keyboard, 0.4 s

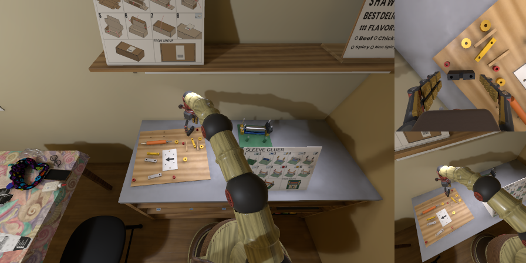R -44 850 702, 0 100 1, -52 1 -86, 102. Base. Camera 931, 0 79 61, 100 0 0

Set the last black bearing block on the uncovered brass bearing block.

> a5 f2 w1
